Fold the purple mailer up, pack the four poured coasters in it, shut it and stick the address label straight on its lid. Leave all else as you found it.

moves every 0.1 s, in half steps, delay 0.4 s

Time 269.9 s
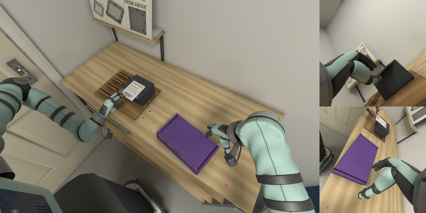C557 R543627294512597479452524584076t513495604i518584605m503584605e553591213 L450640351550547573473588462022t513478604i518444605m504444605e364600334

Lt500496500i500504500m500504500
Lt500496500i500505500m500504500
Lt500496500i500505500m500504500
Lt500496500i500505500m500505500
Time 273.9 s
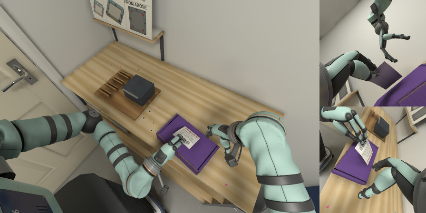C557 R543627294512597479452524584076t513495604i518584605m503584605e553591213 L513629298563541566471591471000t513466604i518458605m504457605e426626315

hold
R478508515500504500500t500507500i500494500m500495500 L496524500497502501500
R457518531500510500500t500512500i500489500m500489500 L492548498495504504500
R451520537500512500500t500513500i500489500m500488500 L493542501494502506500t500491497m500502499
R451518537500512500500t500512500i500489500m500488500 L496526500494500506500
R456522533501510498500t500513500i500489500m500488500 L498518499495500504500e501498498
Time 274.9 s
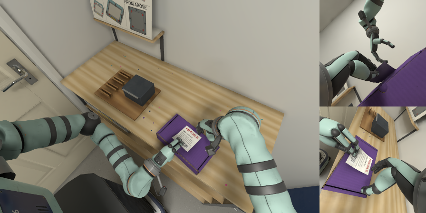C557 R533632301510597477459525588051t513508604i518572606m503572605e550593220 L513638298562546563468589468000t513466604i518458605m504457605e424628313

R496526500t500506499i500494499m500497499
R499514497t500501500i500499500m500499500
hold
R502506497498500499500i500503501
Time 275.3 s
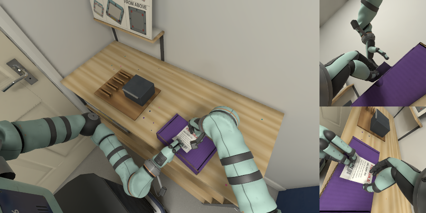C557 R527640306509597478463524590035t513515605i518563606m503563605e546598224 L513641298561548562466588466000t513466604i518458605m504457605e424628313

Rm500502501
Ri500504501 Lt500493498i500505498
Lt500498499i500502499m500501499
Ri500505501 L498494499t500501500i500499500m500499500
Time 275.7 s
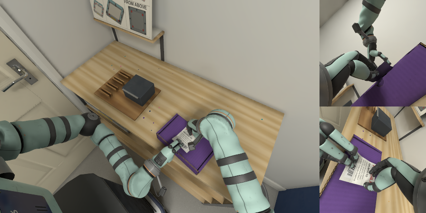C557 R526643306509597479463523590028t513518604i517558605m503559605e545600224 L512641298561548562466588466000t513466604i518458605m504457605e424628313

Rm500503501 L498494499497500501500t500501500i500498500m500498500
Ri501506501 L498494499496500502500t500502500i500498500m500498500
L498492499498500503500t500503500i500497500m500497500
Ri501507501 L499492497498500503500t500506500i500493500m500493500
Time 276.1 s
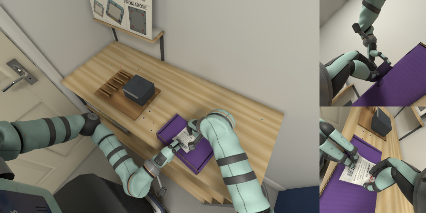C557 R526643306509597479463523590029t513518605i518558605m503559605e545600224 L512641298561548562466588466000t513467604i518457605m504457605e424628313

Rm500503502 L499492497496500502500t499513499i500487500m500488500
Ri500508501 L498492496496502502500t500514499
Rm499504502 L494492494t500512499
Ri500508501 L490492490499500502500t500508499
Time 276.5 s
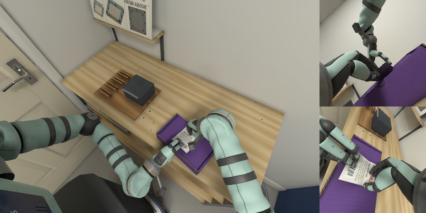C557 R527643306509597479463523590029t513518605i518558605m504560605e545600224 L512640298561550562465586464002t513469604i518455605m504454605e424628314

Ri500508501 L486494485
Rm500505502 L482496483
Ri500508501 L482496483t500498501
Rm500505501 L487498486t500494501
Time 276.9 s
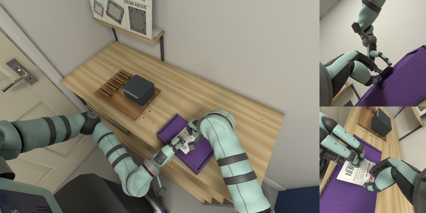C557 R527643306509597479463523590029t513518605i518559605m504559605e546600224 L512639297560553560463585463028t513483604i518443605m504443605e423628314

L492498491t500493501
hold
hold
hold
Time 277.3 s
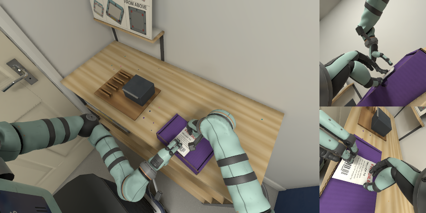C557 R527643306509597479463523590030t513518605i518561605m503560605e546600224 L509639294560553560462585463032t513486603i518442605m504443605e422630313

Ri499507502
hold
L499500502
Rm501504501 L501500503
hold
Ri500508500m501503501
Rm500502501
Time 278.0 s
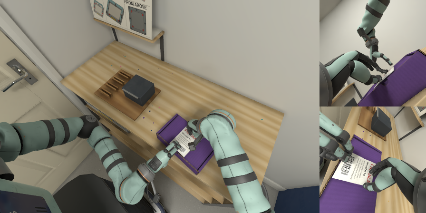C557 R527642306509597479463523590031t513518605i517560606m503562605e546600224 L508639293560553560462585463025t513479604i518442605m504443605e422630312

hold
hold
R503504499
R504504500i501508501m500502502
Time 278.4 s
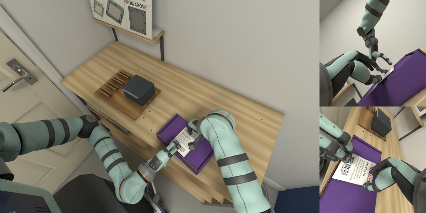C557 R527642306508597479463523590031t513518605i517560606m504562605e545600224 L508639293560553560462585463025t513479604i518442605m504443605e422630312

R505502503m499501502
R507502504
R509504505m499502501
R509504505
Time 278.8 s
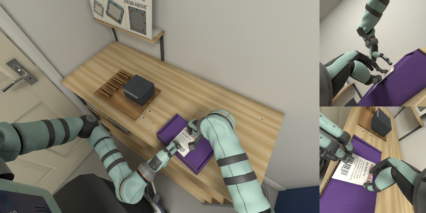C557 R527642306509597479463523590031t513518605i517561605m504562605e545600224 L508639293560553560462585462025t513479604i518442605m504443605e422630312

R507504504i499505500m500502500
hold
hold
R503504499i499504500m500502500
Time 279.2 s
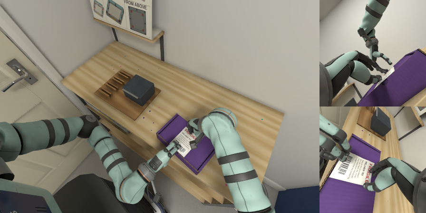C557 R528642307509597478463523590032t513518605i519562606m503561606e545599225 L508639293560553560462585463025t513479604i518442605m504443605e422630312

hold
hold
R500494496i499503501 L478496518e484490521
R496484491m500501500 L459496536e462486538
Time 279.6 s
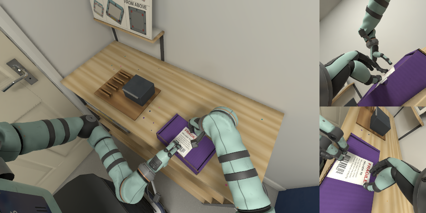C557 R528642308509597478463523590032t513518605i518562605m503561606e545599226 L508639293560553560462585462025t513479604i518442605m504443605e422630312

R481482480i500500501m500499500 L450496543e451486541
R466488467i501496500 L448494542e450484538
R459492458 L449492540e451480537
R459496458 L456494537e454480532
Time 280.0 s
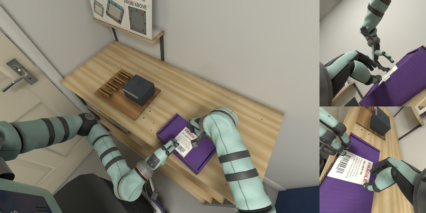C557 R529642308509597478463524590034t513518605i517565606m503562606e545599226 L505638296560553560462585463025t513479604i518442605m504443605e420630314

R475506472i500498499 L474496522e473488519
R490514490
R498512496 L500498500
R501508498
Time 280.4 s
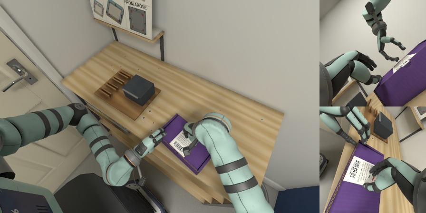C557 R521640301509597478463524590032t513517605i518562606m503561606e548599221 L494638305560553560462585462025t513479604i518442605m504443605e409626323

R502504501
R502500504
R506498506m500501500
R508498507
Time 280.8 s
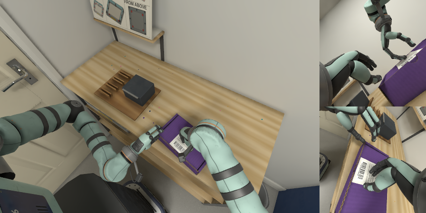C557 R519643298509597478463524590031t513517605i518560605m503561606e548600219 L492638308560553560462585462025t513479604i518442605m504443605e405624325

R506498506
R502498504
R502498501i500501501
R500498500m500502501
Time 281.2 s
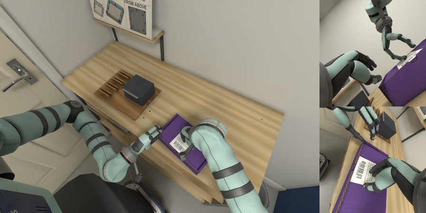C557 R520643299509597478463524590030t513517605i518560605m504560605e548601219 L492638307560553560462585462025t513479604i518442605m504443605e405624325

L498498499
Ri500502500m500501500
Rt500498500i500505500m500503500 L496494502
R498502499i500506500m500504500 L485474514
R497504501500502500500 L473454531497500501500
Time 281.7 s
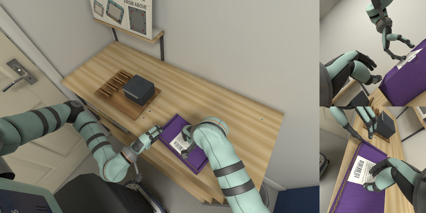C557 R521643300509597478463524590030t513518605i518559605m504560605e547600220 L492638307560553560462585462025t513479604i518442605m504443605e405624325

Ri499506501m500504501 L468446537
R498500499i500507501m500505501 L467444538499500502500e465452537
R494490494i500508501 L468446539499500502500e465448537
R486482488i500508501 L470450536499500502500e464454530
R468484468i500501500m500500501 L480468519499500502500
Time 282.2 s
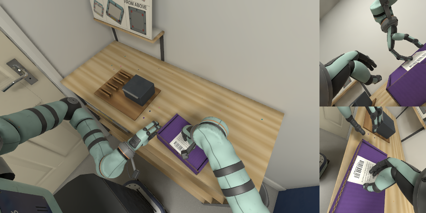C557 R521643300509597478464524590032t513516605i518560605m504561604e547601220 L489633311559554560462584462025t513479604i518442605m504443605e401621329

R454492451i500497500m500498500
R468500463
R488510484i500497500
R498514496 L500498500
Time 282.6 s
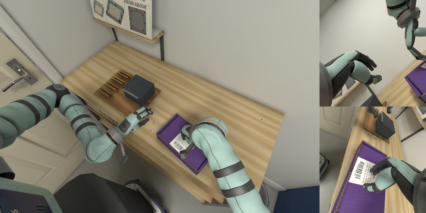C557 R520641299509597478464524590038t513516605i518567606m504566605e548600219 L482621320559556558460583461025t513479604i518442605m504443605e393611336

R500514500m500499500
Re493512501
R501502498i500501500
R502490497m500501500
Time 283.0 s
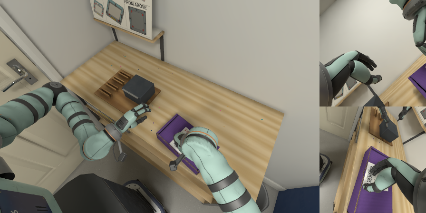C557 R513642292509597478464524590036t513516605i518564606m504564605e549601216 L481620320559556558460583461025t513479604i518442605m504443605e392610337

R501480498500498500500
R498482503507488504500
R496492507514478508500
R493498508516474509500
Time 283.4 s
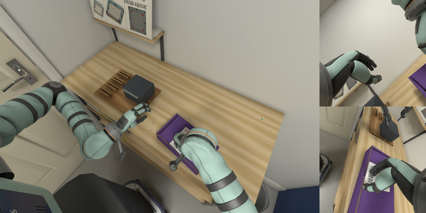C557 R513643293509597478464524590034t513515605i517562605m504562605e548602215 L481620320559556559460583461025t513479604i518442605m504443605e392609337

R495500509517474510500
R497502510517474510500
R495502509516474509500
R497506505510484506500
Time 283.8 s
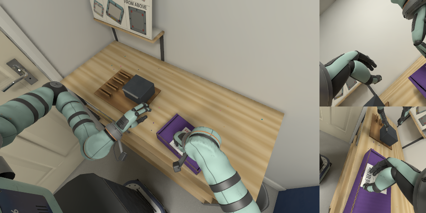C557 R513641294507598484455518588035t513516605i518563605m504563605e549603214 L482620320559556558460583461025t513479604i518442605m504443605e392609337

R497514501
R498516499
R499514497
R499508497
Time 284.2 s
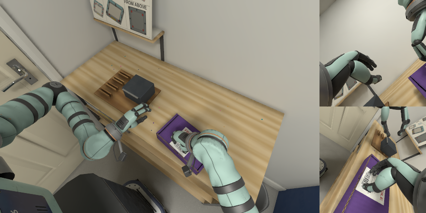C557 R512641297502600497437503578035t513516605i518563605m504563605e547608212 L482620320559556558460583461025t513479604i518442605m504443605e392609337

R499504497
R502490501
R508478507
R520480521
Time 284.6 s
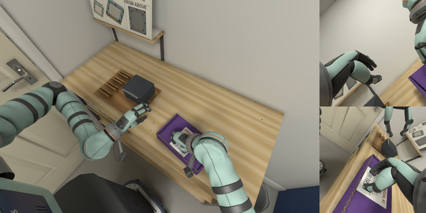C557 R512644297501600499436501577035t513516605i517563605m504563605e546610211 L481620320559556559460583461025t513479604i518442605m504443605e392609337

R531490531
R522502522
R508510507
R501514498
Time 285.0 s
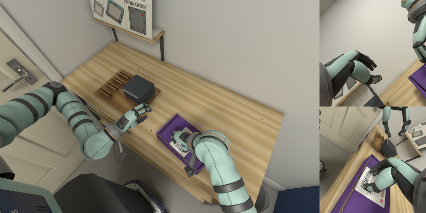C557 R513642298501600499436501577035t513516605i518563605m504563605e546608212 L482620320559556558460583461025t513479604i518442605m504443605e392609337

R499514497
hold
R499504497
R503492502
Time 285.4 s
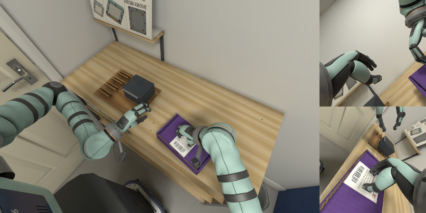C557 R518643303501600499436502577035t513516605i518563605m504563605e545607216 L482620320559556558460583461025t513479604i518442605m504443605e392610337

R509478508
R520478521
R530492529
R520502521
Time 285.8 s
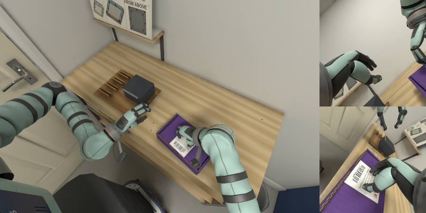C557 R517644303501600499436501577035t513516605i517563605m503563605e545608216 L481620320559556559460583461025t513479604i518442605m504443605e392609337

R507510508
R502512501
R499514497
hold
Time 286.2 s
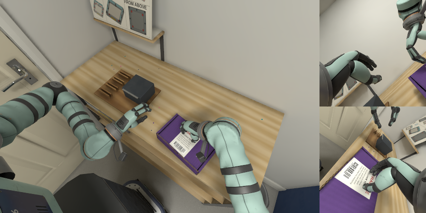C557 R522642308501600499436501577035t513516605i518563605m504563605e545605220 L482620320559556559460583461025t513479604i518442605m504443605e392610337

R500502496
R501476494
R505448487497502498500m500500501e513478498
R517436466493508496500
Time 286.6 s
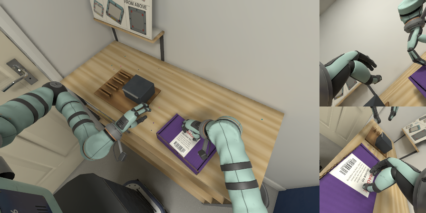C557 R523644309501600499436501577035t513515605i517563605m504563605e544606221 L481620320559556559460583461025t513479604i518442605m504443605e392609337

R528440442491514495500
R538450430488518493500
R544456424486520492500
R546458423486520492500
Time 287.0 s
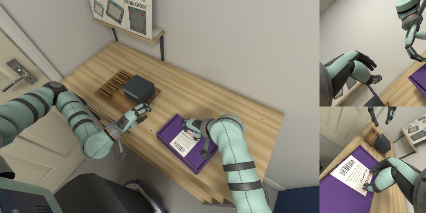C557 R524639308501600498436502577035t513516605i517563605m503563605e545604220 L482620320559556558460583460025t513479604i518442605m504443605e392609337

R546458423486522492500
R546458423485522494500
R542460427487518495500
R523474456491512495500
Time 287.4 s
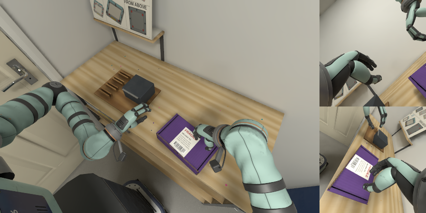C557 R532627294506599490447512584035t513516605i518563605m503563606e553595209 L482620320559556558460583461025t513479604i518442605m504443605e392609337

R507490483
hold
R499498502
hold
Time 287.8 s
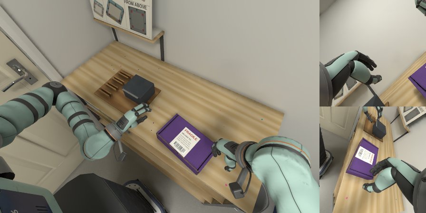C557 R542619277509598480462522590035t513516605i518563605m503563606e558584195 L482620320559556558460583461025t513479604i518442605m504443605e392609337

hold
hold
hold
hold
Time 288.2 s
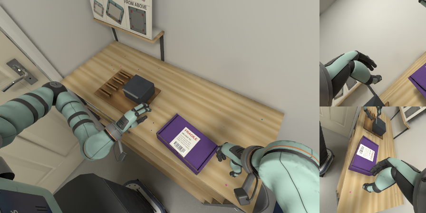C557 R544618275509597477464524590035t513516605i518563605m503563606e558582194 L482620320559556559460583461025t513479604i518442605m504443605e392609337

hold
hold
hold
hold
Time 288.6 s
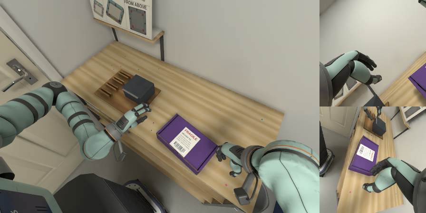C557 R544618275509597477464524590035t513516605i518563605m503563606e558582194 L482620320559556559460583461025t513479604i518442605m504443605e392609337

hold
hold
hold
hold
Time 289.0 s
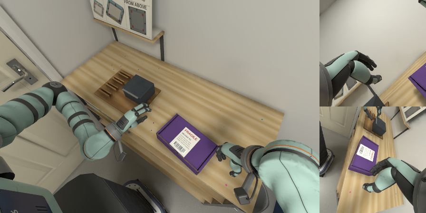C557 R544618275509597477464524590035t513516605i518563605m503563606e558582194 L482620320559556559460583461025t513479604i518442605m504443605e392609337

hold
hold
hold
hold
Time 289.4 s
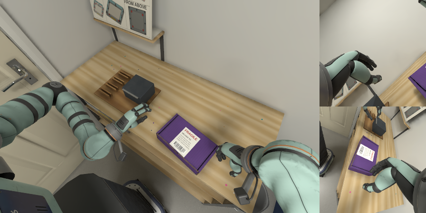C557 R544618275509597477464524590035t513516605i518563605m503563606e558582194 L482620320559556559460583461025t513479604i518442605m504443605e392609337

done
